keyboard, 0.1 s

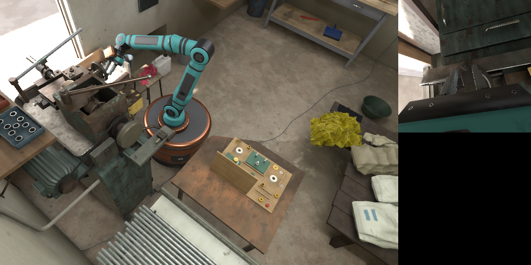R -464 1141 1220, -45 65 -62, 81 0 -59, 34. Base. Camera 2077, 10 82 56, 99 -13 0

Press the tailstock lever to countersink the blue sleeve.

> d1 r24 w4 i1 q1 l1
